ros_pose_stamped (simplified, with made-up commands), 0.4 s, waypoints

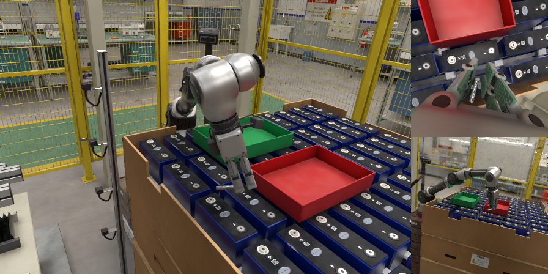R 956 -288 286, 16 31 -94, 87 -49 -1, 18. Camera 1409 -702 678, -76 50 -42, 54 84 4
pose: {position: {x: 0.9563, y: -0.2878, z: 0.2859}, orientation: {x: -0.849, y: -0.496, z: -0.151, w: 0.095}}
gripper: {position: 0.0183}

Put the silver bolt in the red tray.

pose: {position: {x: 0.9728, y: -0.1940, z: 0.3134}, orientation: {x: -0.923, y: -0.347, z: -0.154, w: 0.059}}
gripper: {position: 0.0013}
